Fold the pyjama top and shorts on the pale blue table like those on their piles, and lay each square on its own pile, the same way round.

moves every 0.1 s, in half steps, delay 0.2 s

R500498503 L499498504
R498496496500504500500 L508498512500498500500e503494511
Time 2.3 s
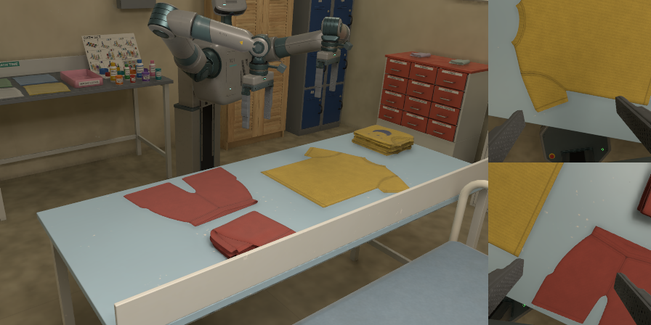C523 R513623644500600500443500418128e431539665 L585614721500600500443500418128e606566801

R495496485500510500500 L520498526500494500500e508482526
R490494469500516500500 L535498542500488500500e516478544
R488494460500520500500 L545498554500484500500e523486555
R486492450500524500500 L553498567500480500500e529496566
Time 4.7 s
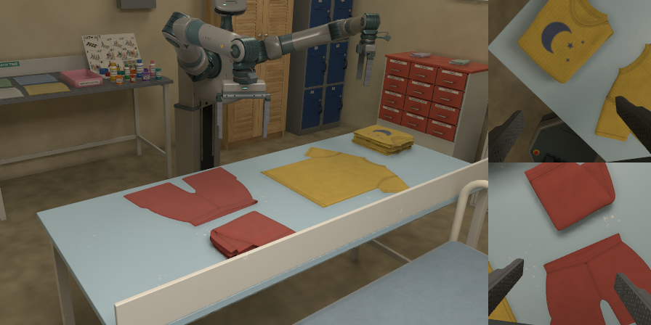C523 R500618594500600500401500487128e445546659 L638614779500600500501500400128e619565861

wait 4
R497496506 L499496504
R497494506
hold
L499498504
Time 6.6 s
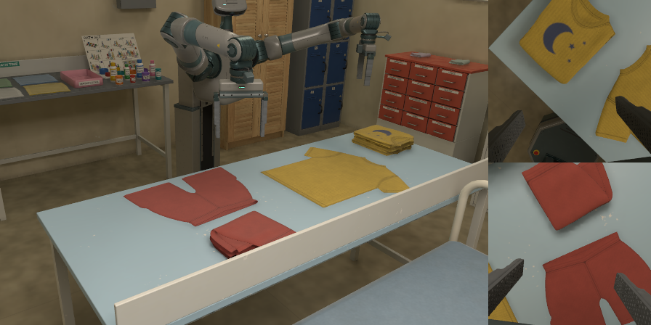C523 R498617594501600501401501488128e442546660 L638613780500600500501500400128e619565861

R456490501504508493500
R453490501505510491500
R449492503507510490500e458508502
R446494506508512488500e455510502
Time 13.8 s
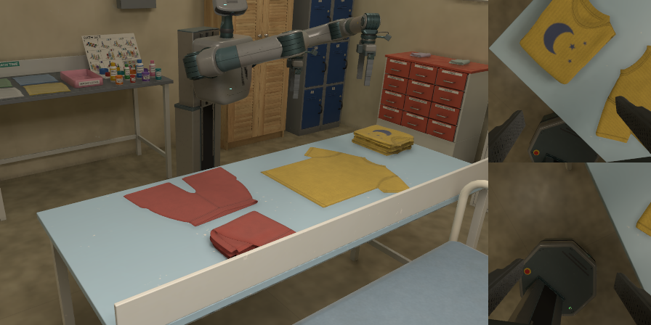C523 R562637805499600501501501400128e546563721 L638614780500600500501500400128e619565861

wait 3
R496500499
R494500497
hold
hold
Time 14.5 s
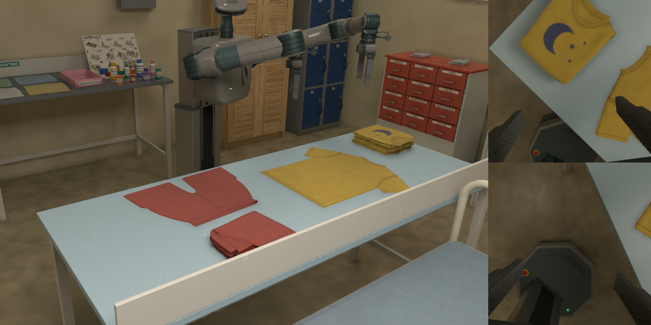C523 R562638805500600500501500400128e546563722 L638614780500600500501500400128e619565861

hold
hold
B500499498
B502495490
R497498497 B504490480
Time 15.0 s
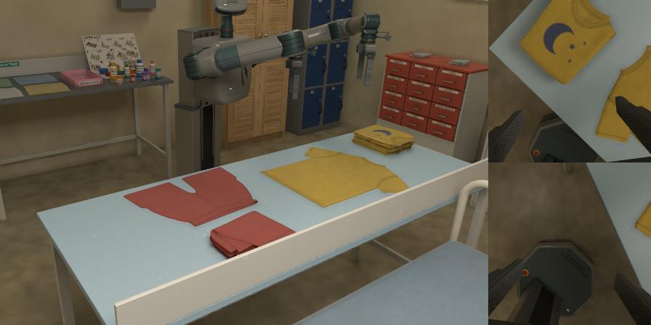C523 R562638805500600500501500400128e546563722 L638614780500600500501500400128e619565861

B507484468
B508478458
B510472448
B511468440
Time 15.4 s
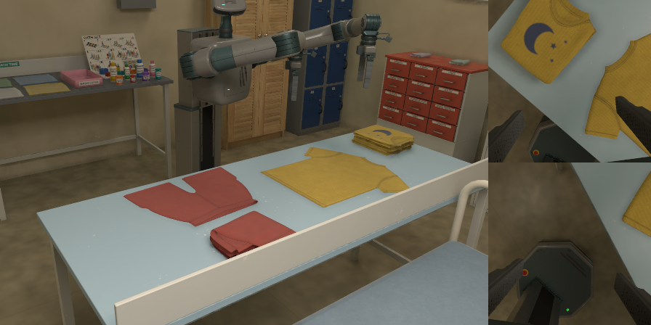C523 R560638794500600500494500400128e540563714 L635613764500600499494499400128e620565849

B512465433
B512462427
B513460422
B514458418
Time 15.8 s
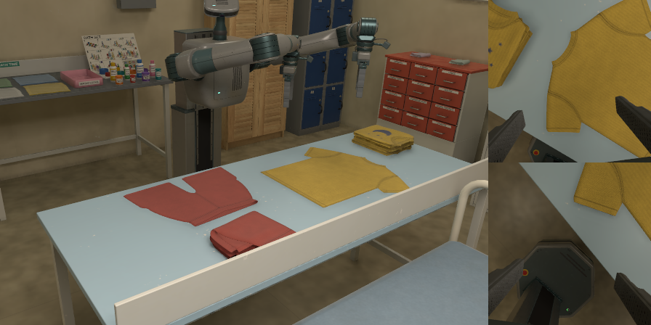C523 R551638763500600500477500403128e518563690 L619614721500600500477500403128e620565810

B514457417
B514456417
B514458419
B514459422
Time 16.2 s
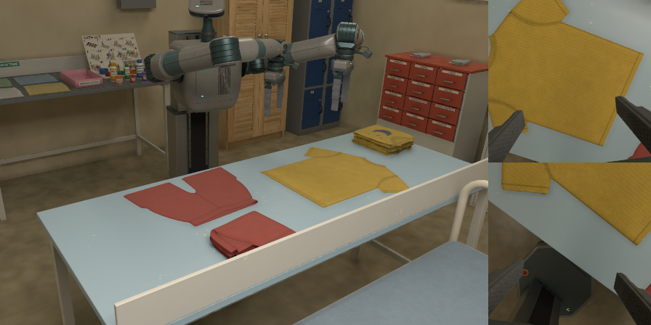C523 R531638728500600500455500411128e482563665 L587614671500600500455500411128e609565758

B513462426
B512465432
B510469439
B509473448
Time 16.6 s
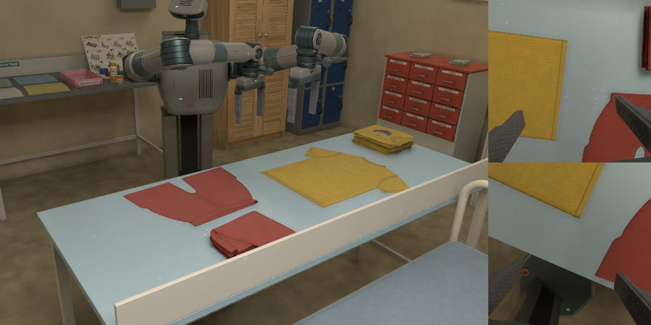C523 R504638700500600500436500423128e443563649 L546614631500600500436500423128e587565711

B508478458
B506484468
B504490479
B502495490
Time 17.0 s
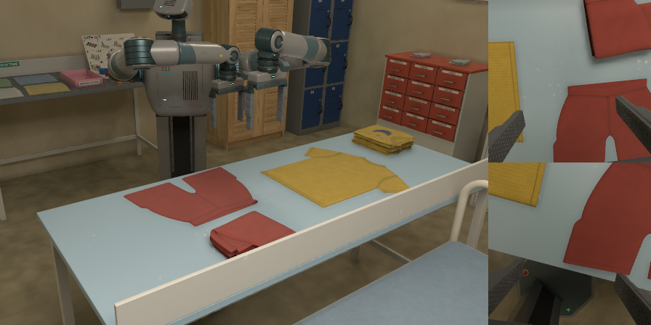C523 R484638685500600500426501433128e414563643 L516613612500600500426500433128e566565682

hold
hold
hold
hold
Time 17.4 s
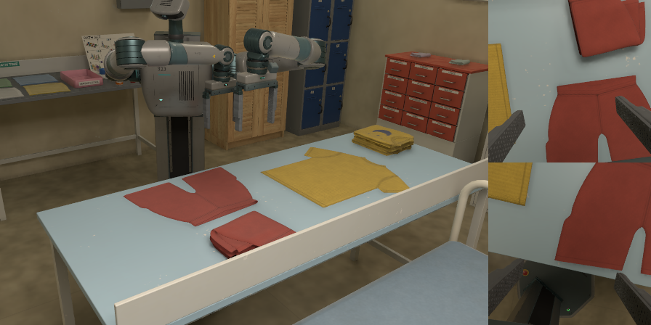C523 R481638683500600500424500435128e406563642 L511613608500600500424500435128e560565675

hold
R496512502500500500493 L496518504500500500493
R497526506500500500484 L498538509500500500484
R498544509 L498564514
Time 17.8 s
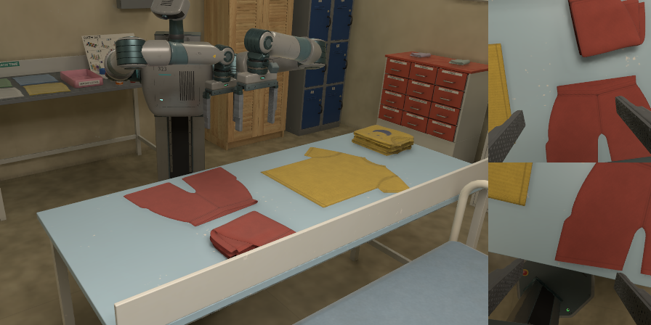C523 R480638683500600500424500435127e406563642 L510614608500600500424500435126e560565675

R498554509500500500489 L495580514500500500489
R495562509 L494592516
R493570507500500500487 L492602517500500500487
R493576507 L491612519e517556502
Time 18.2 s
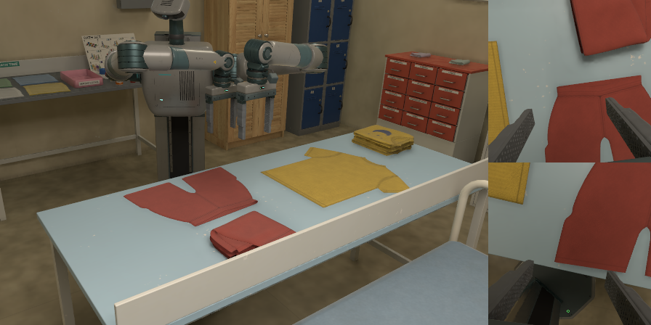C523 R480644683500600500424500435101e407566642 L510623610500600500424500435101e562569675

R495582509499500499486 L493620520500502500486e517554505
R493584510 L493626520
R493586510500502500487 L494628522500502500487
R493586510 L491630522
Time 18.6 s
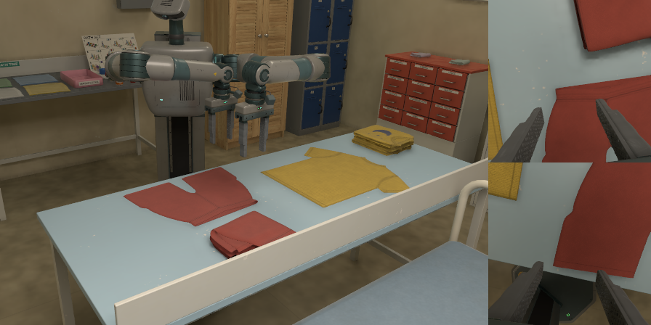C523 R480656684500600500424500435074e409573640 L510641612500600500424500435074e565577676

R495586509500502500489 L491628522500500500489
R496584510 L493624520
R496580510499500499491 L493618520499500499491
R493572510 L494608519
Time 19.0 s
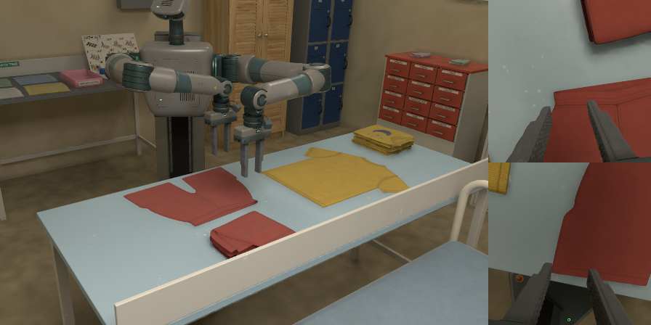C523 R479670686500600500423500436050e411582640 L509661615500600500423500436050e567586676

R495566509500500500493e506540500 L494598519500500500493e499548499
R493558507 L494586516500500500500e496538496
R496548504 L494572513
R496532504 L495548509
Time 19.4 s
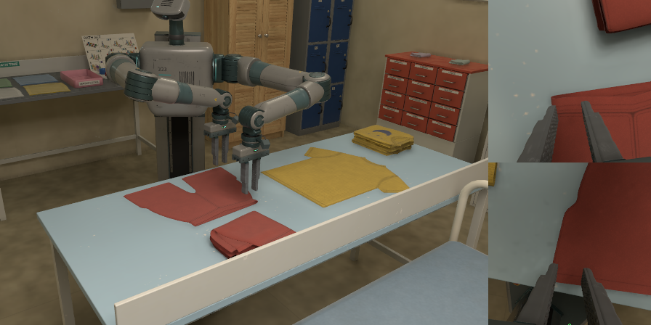C523 R479682687500600500423500436034e413589640 L508679618500600500423500436034e568595676

L497526506
R497506503
hold
hold
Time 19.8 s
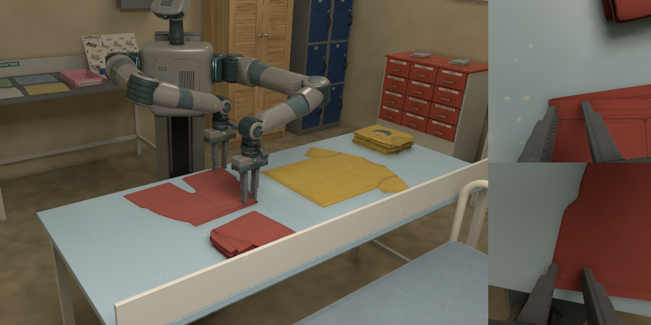C523 R478687687499600500423500436034e414593640 L508687619500600500423500436034e567599676

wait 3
R499498501 L496496502
hold
hold
L497498500
R499502501 L497502500
R499504501 L497504500
R499506501 L497506503
R499506501 L497506503
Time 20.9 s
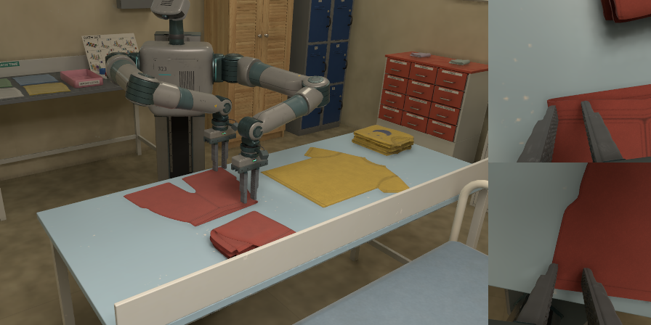C523 R479687687500600500423500436034e414593640 L508687619500600500423500436034e567599676

R497506503 L499506501
R497506503 L499506501
R497506503 L499506501
R499506501 L499506501
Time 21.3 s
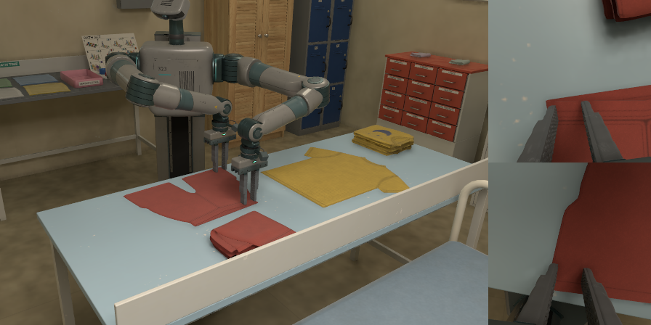C523 R479688687500600500423500436034e414594640 L507688619500600500423500436034e567600676

R499506501 L499506501
R499506501 L499506501
hold
hold
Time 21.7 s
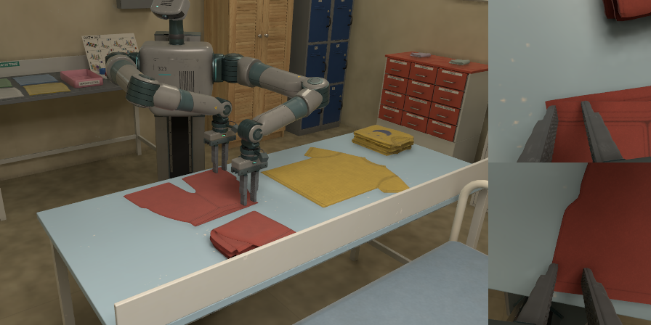C523 R479689687500600500423500436034e414594640 L507689619500600500423500436034e567601676

L499504501
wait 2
R497506500501500499495 L497504500500500500495
R496504499 L496504499
R491504498501500499495 L494504497500500500495
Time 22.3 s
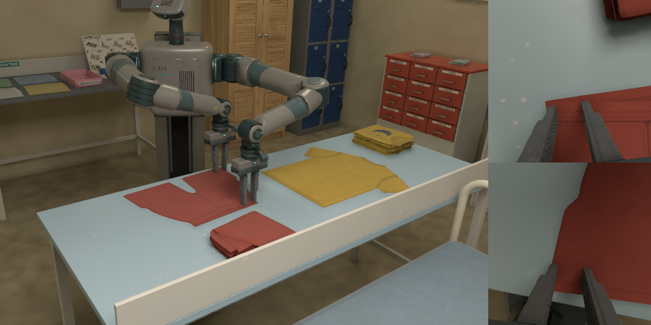C523 R479689687499600500423499436031e414594640 L507689619500600500423500436034e567601676

R490504496 L491504498
R490504496500500500495 L491502498500500500495
R491504495 L491504498
R491504495500500500495 L493504496500500500495
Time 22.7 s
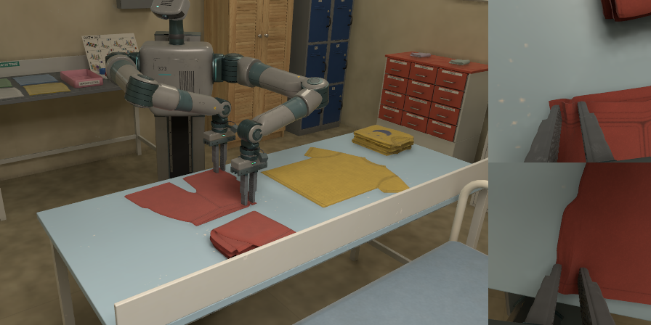C523 R478689687500600500423500436019e413594640 L507689618500600500423500436019e567601675

R490504493 L493504496
R490504493500500500496 L491502495500500500496
R490504493 L491504495
R491504495500500500497 L493504496500500500497
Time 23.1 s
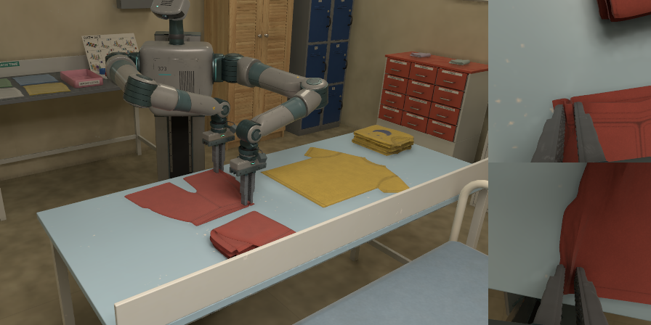C523 R477689686500600500423500436010e412594639 L506689618500600500423500436011e566601674

R491504495 L493504499
L494504500
hold
hold
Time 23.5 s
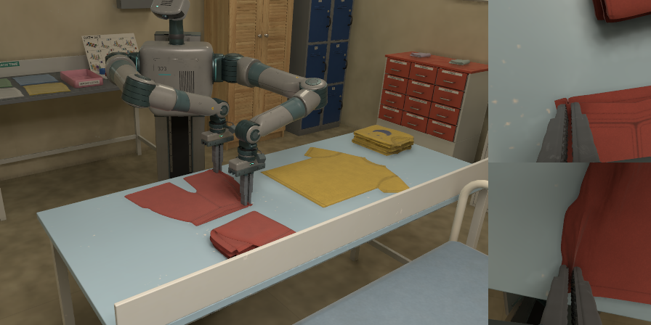C523 R476689686500600501423501436005e411594639 L505689617500600500423500436007e565601674

L497504500
hold
hold
hold
hold
hold
hold
hold
hold
L499506501
hold
hold
L499504501
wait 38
R496506499499502501500
R496504499
R496496499 L496500502
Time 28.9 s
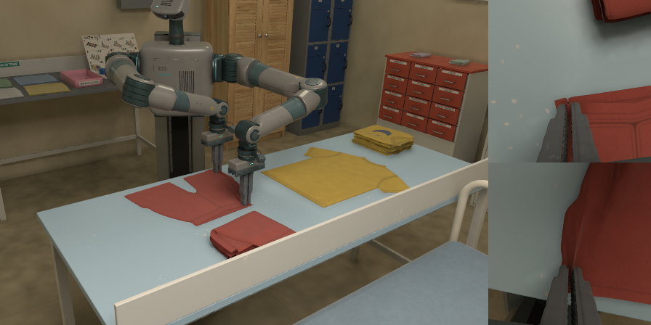C523 R476689685500600501423501436005e411594639 L505689617500600500423500436007e565601673

R493484499 L496496502500502497500
R490468496499500499500 L496486499
R487450494500500497500 L493478496
R482436490 L490468496503500497500
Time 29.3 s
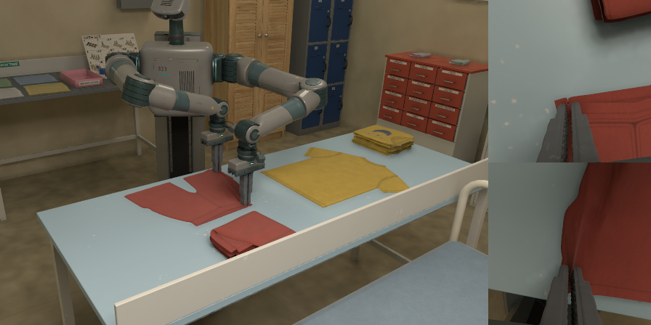C523 R476688685500600500423500436005e411594639 L505689617500600500423500436007e565601673

R478426486503500497500 L487462494
R473420479504500496500 L484458491504500496500
R466416475504500496500 L482456487504500496500
R459414468505500494500 L478456483505500494500
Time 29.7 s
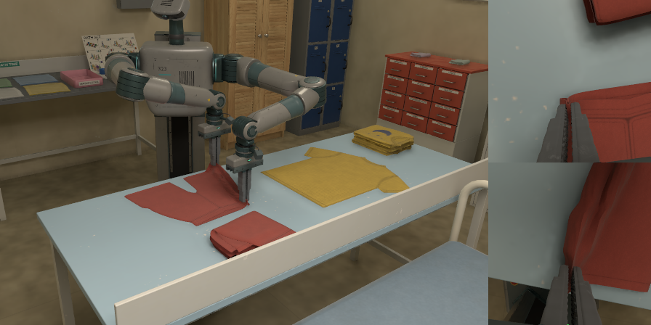C523 R473679683501600500423501436005e407588637 L503684616502600501423502436006e563599672

R451416461505500494500 L475456480504500493500
R445418456505500494500 L471456479504500493500
R439424451505500494500 L468460476505500491500
R435432447505500494500e382466488 L465464474507500493500
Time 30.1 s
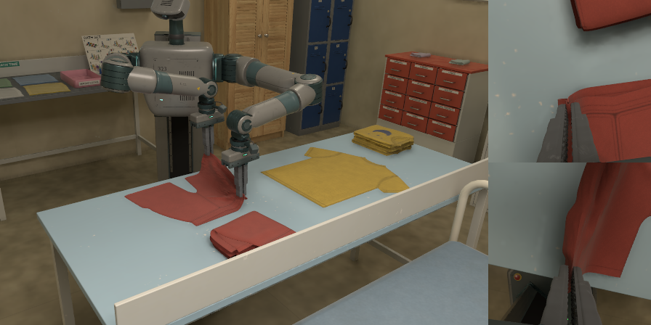C523 R467666678505600503423506436005e395581634 L500678613505600504423506437006e559596668

R429440444505500494500 L463468472507500493500
R425448440507500493500 L462472471507500493500
R423456439507500493500 L460476469505500491500
R425466440507500493500 L462480471505500491500
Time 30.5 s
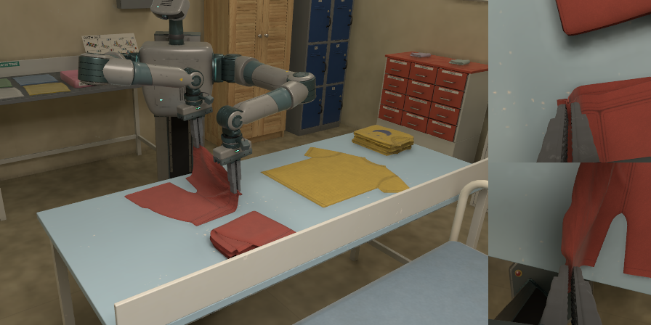C523 R457656669508599506423510437005e378575633 L495673609509599507423511437006e552593662

R431476446505500494500 L463486472504500493500
R444486458504500496500 L472490477503500494500
R459492468 L479494484503500497500
R475496483501500499500
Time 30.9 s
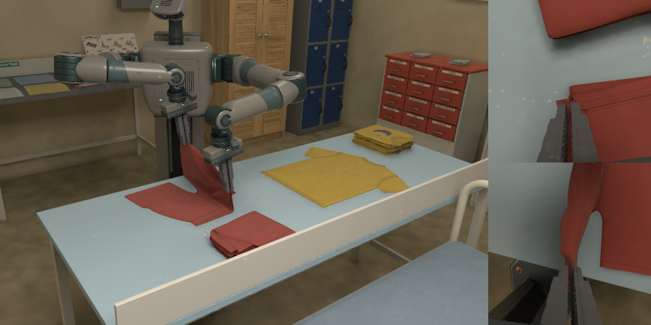C523 R446650660512599509424516437005e358575633 L489670604513599510424516437006e543591656

R488498492500500500495
hold
hold
hold
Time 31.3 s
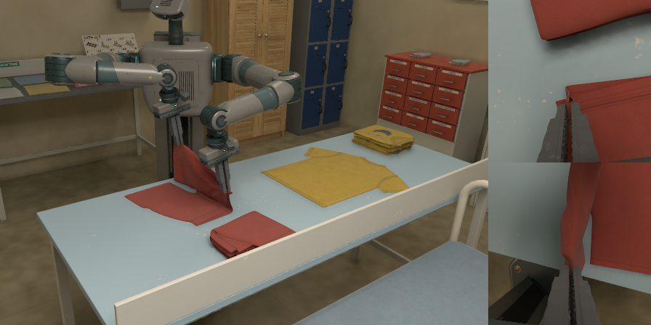C523 R442650657513599510424517437004e350576634 L487670602514598511424518437006e539591654

hold
hold
R500498503501500499500
R501498501
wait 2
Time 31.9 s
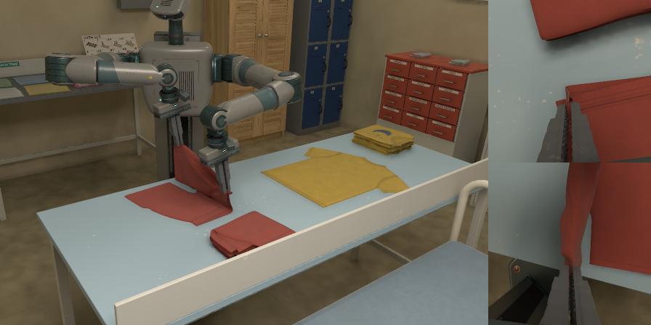C523 R442650657513599510424517437004e350576634 L488670602514598511424518437006e539591654

hold
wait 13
R488494495503500497500 L494492495503500497500
R477492484507498493500 L488488489504498496500
R459494468511498488500 L479490481505498491500
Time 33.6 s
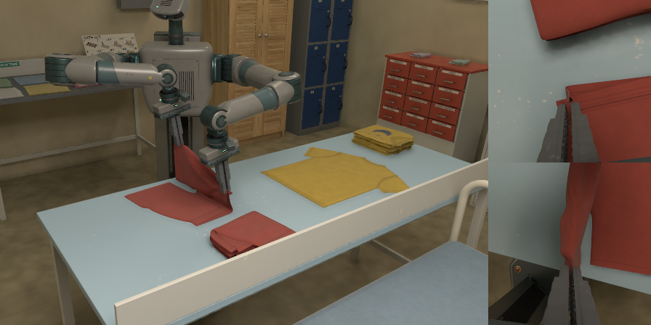C523 R442650657513599511424517437004e350576634 L488670602514598511424518437006e539591654

R444502458513500485500 L469496478507500490500
R432512447515500484500 L465502474508500488500
R426524442516500482500 L462508471508500488500
R425534440516500479500e387562538 L463514469509500487500
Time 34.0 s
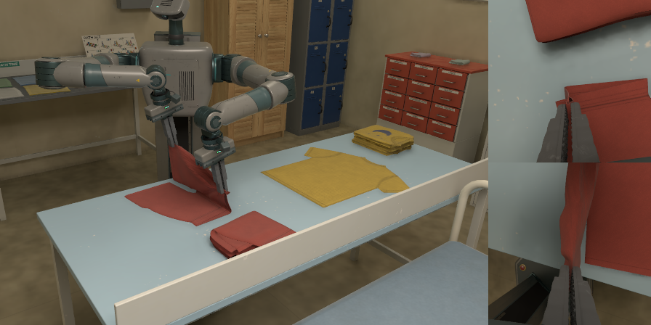C523 R436650652519597516426525438004e341580636 L485669599517597514425523438006e533590651

R428542440516500479500e400568539 L464518471509500487500
R432550444516500479500e411568539 L465522474509502487500
R435558447517500481500 L468526476509500487500
R441564452517500481500 L472530477509500487500
